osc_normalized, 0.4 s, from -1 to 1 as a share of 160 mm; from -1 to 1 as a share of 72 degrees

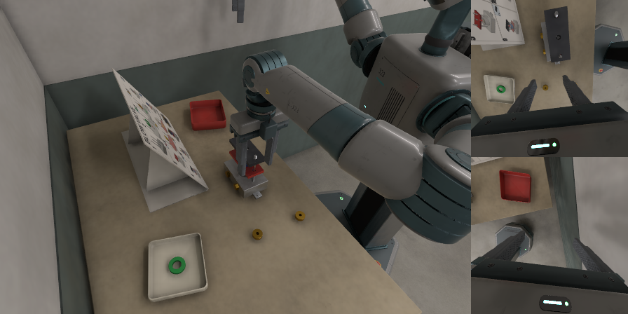R 522 -500 346, 0 0 -100, 0 -100 0, 128. L 574 176 190, 0 0 -100, -94 -34 0, 70. Base. Camera 705 638 694, -12 -70 -71, -99 15 2

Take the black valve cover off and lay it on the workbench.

[-0.001, -0.003, -0.001, 0.000, 0.000, 0.000, -1.00, 0.002, -0.493, -0.067, 0.000, 0.000, 0.000, -0.09, 0.000, 0.000, 0.000]
